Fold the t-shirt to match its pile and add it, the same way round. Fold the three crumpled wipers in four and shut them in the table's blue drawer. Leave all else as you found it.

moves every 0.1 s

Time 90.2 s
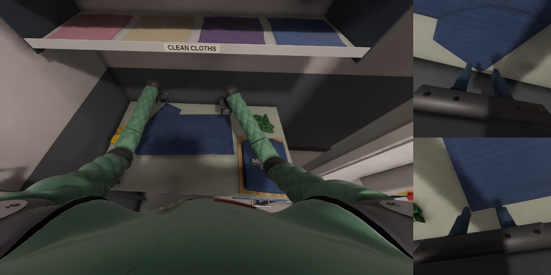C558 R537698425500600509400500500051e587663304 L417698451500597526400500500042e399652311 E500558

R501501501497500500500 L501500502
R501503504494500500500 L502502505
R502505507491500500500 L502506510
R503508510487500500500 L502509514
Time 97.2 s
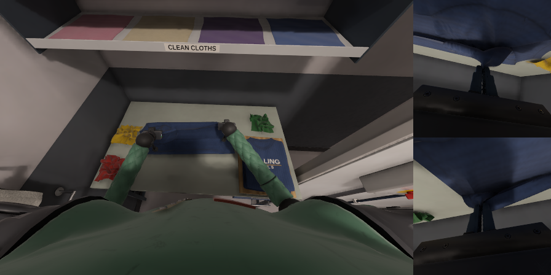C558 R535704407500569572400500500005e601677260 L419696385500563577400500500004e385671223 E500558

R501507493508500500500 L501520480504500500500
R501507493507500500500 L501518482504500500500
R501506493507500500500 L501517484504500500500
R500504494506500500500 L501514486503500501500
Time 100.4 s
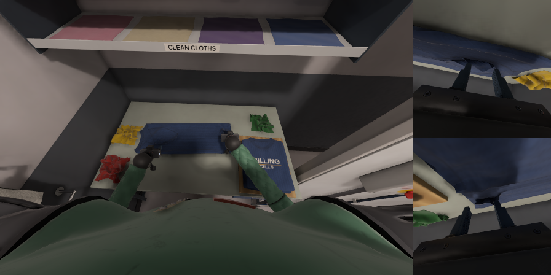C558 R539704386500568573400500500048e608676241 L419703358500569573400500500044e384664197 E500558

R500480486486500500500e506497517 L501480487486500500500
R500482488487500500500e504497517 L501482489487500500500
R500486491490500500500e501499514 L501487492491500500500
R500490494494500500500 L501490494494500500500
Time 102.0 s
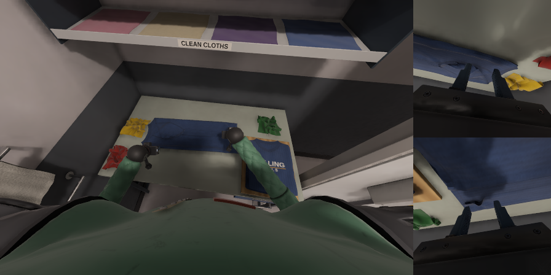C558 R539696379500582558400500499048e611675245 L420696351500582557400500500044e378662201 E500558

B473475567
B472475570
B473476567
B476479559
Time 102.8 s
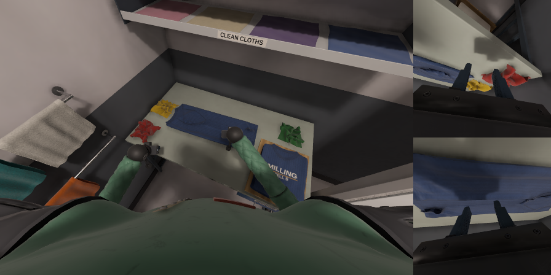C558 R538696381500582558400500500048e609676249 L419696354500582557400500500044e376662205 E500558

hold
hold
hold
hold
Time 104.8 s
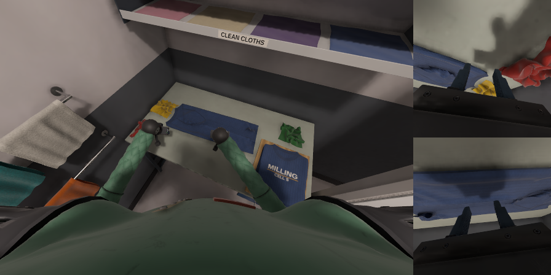C558 R524696380506580559401500510048e592680248 L430697382503589545401498510047e382669243 E500558

R477499500501505500500e475504508 L517498547494505501500
R476499500501505500500 L518499548494505501500
R476499500501505500500 L518498548494505501500
R476500499501505500500 L518498548494505501500
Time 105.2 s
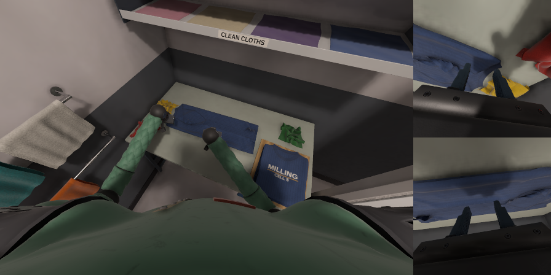C558 R512697381512579560402501518048e582682249 L438697405505593536402498518047e389669267 E500558

R475499499502505500500 L519498549494505501500
R475498499502505500500 L518499549493505502500
R478499500501504500500 L517499546494505502500
R478499500501504500500e476500510 L517498546494504501500
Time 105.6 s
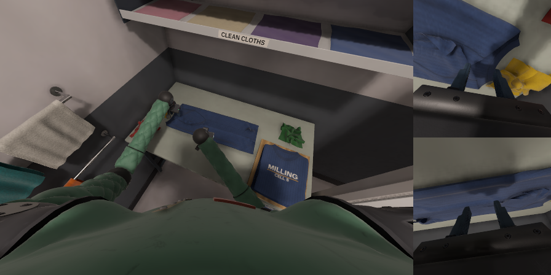C558 R502697381516578560403500525048e570683250 L445698426505596526403498526047e398664291 E500558

R478499500501505500500e477500510 L517498543494504501500
R479499500501505500500 L516498541495504501500
R481499500501504500500 L514498538496504501500
R482499499501503500500 L514498536496504501500
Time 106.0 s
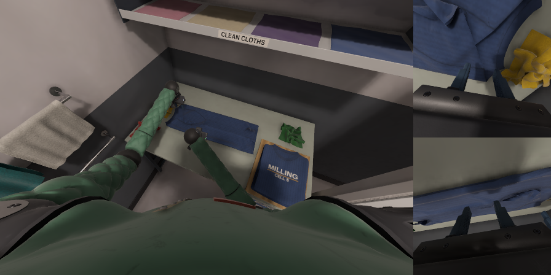C558 R493697380520577560405500531048e561683251 L451698443505598518405499531047e408655311 E500558

R484498499501503500500 L511498531496503501500
R486499499501503500500 L511498528497503501503
R489499500 L509498522498502501500
R492499499500502500500 L507498517498502501500
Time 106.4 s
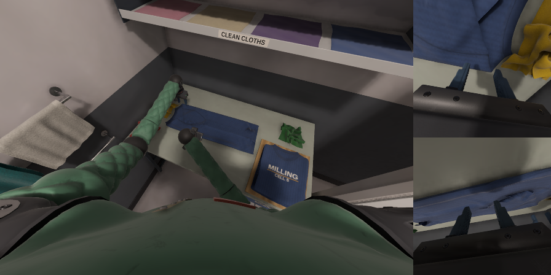C558 R487697381522577560406500535048e555683252 L454698454504599513406500535050e416647324 E500558

R494498499 L505498512
R496498499501501500500 L504497507
L502498502500500500500
hold
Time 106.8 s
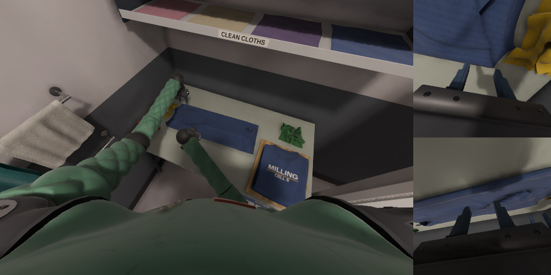C558 R486697381523576560407500536048e552682252 L456698457504599511407500536050e419644328 E500558

hold
R501499499
hold
Le494488510
Le484482514
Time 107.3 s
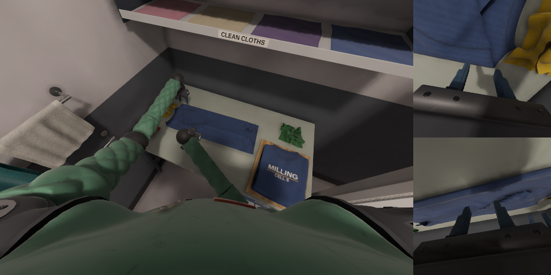C558 R485697381523576560407500536048e552682252 L456698457504599511407500536050e418643329 E500558

Le479478515
Le480477516
Le482476517
L501498499e485476516
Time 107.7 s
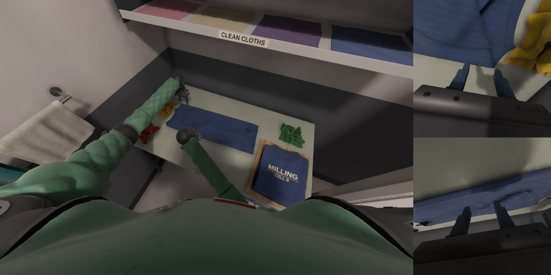C558 R486697381523576560407500536048e553682252 L456699457504599512407500536050e407635333 E500558

Le486475517
Le487473517
Le490474517
Le493474517
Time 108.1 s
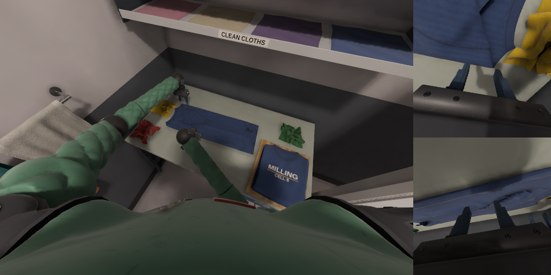C558 R486697380523576560407500536048e553682252 L456699457504599512407500536050e399625338 E500558

Le495473517
Le496472517
Le498473517
Le500474516
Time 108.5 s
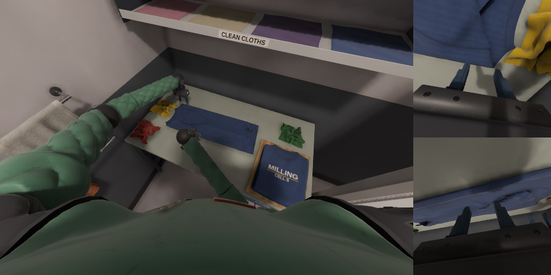C558 R486697380523576560407500536048e553682252 L456699457504599512407500536050e393613343 E500558

hold
Le507492507
hold
hold
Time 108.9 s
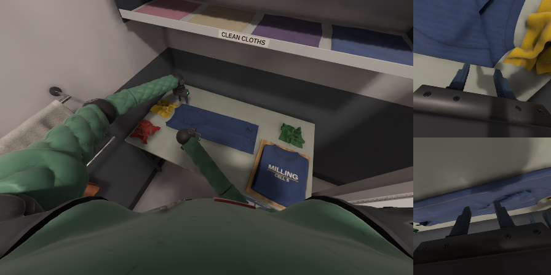C558 R486697380523576560407500536048e553682252 L456698457504599512407500536050e392608345 E500558

hold
R498499501
R493499503
R486499506 L501499500
R481500509e483495520 L501500500500500500497
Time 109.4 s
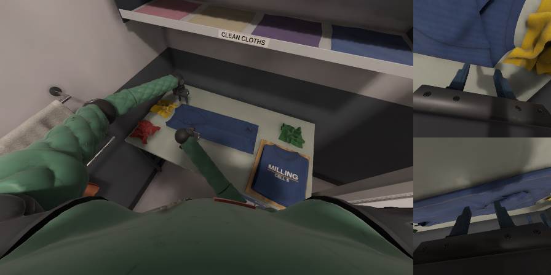C558 R483697382523576560407500536048e550682254 L456698457505599512407500536050e392608345 E500558

R475500513e479494524 L502500500
R470501516e483492534 L502500501
R466501517e492489547 L502500501
R464501518e498485557 L502501501
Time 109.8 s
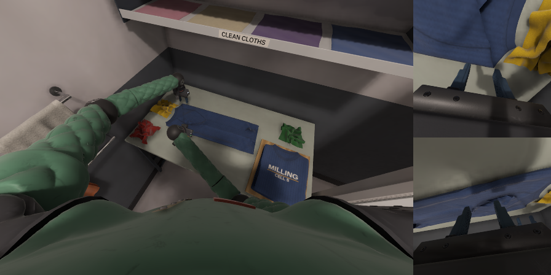C558 R470698388524576560407500536048e545679266 L456699458505599511407500536047e393608346 E500558

R463502520e496481560 L503501501
R462502520499500501497e488479556 L502501501
R461501520e480478549 L501501502
R462502519e478477545 L501502501500500501497
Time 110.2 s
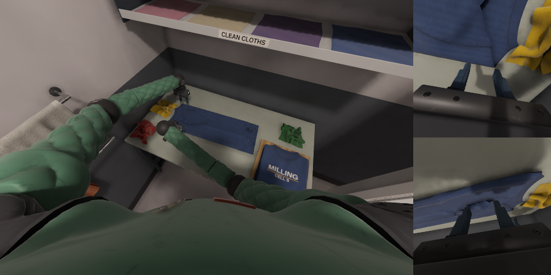C558 R454700396524577560407500537045e541672286 L457701459505599511407500536047e395609345 E500558

R465502519e478475542 L501502501
R469502517e479474539 L502502501
R473503515e479477532 L503502500
R478504512e481479527 L503503500
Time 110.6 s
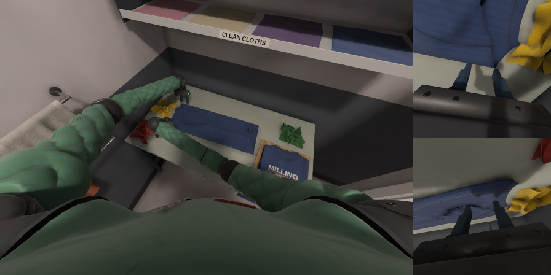C558 R441702404524576560407500537045e534663301 L457703459504599511407500536044e398609346 E500558

R484504509e485482522 L501503500
R491503507e490484519 L501503500
R496505504e493488515 L501505499
R499507502e495491512 L501507499
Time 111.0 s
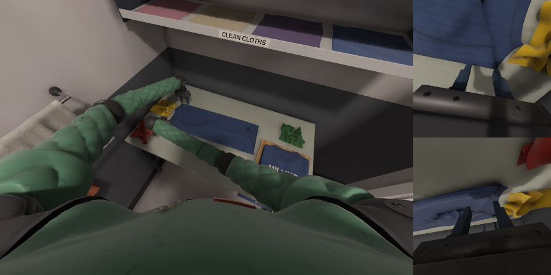C558 R435704407524577560407500536045e531658308 L458705460504599511407500536044e399610346 E500558

R501511502e495493508 L500511499
R501512502 L501513499
R501513501 L502513498
R501512500 L501512498
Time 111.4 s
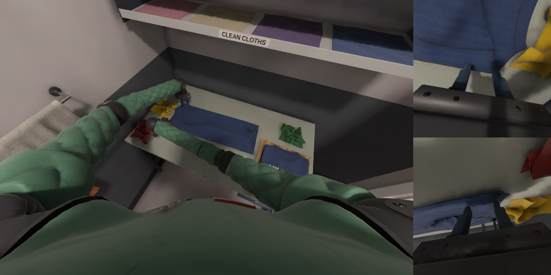C558 R435710409523577560407500536045e530657309 L458711460504599511407500536044e402613346 E500558

R501509500 L501509499
R501505500500500500497 L500506499
R501502499 L501502499
hold
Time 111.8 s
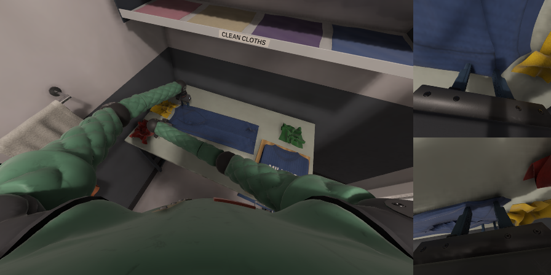C558 R435713409523577560407500536045e529657309 L457714460504599511407500536044e404614346 E500558

R501501500500499500496 L501500499500500500500
hold
R502500499500500500500
R502500499
hold
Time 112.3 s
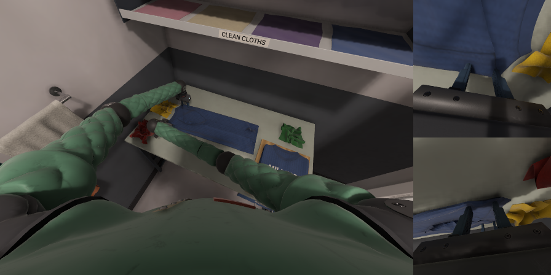C558 R435713409523576560407500536041e529657309 L457714460504599511407500536044e404614346 E500558

hold
R502501499500500500503 L501501499
R502502499500500500497 L501502499500500500494
L502502498
R504502499500500500490 L503502498500500500490
